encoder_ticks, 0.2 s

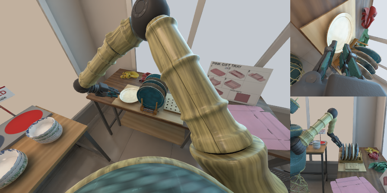R joints 126 -10 48 94 -78 -86 67, 717 99 127, 36 -65 -67, 17 -66 73, 20. Torso joints 556. Base. Head -11 43. Camera 132 -16 609, 72 -14 -68, -19 -98 0
3481,1931,2591,3120,1164,1065,2811,20,556,0,0,2048,1924,2537

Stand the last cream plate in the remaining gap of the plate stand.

3450,1933,2597,3113,1151,1081,2728,20,557,0,0,2048,1924,2537
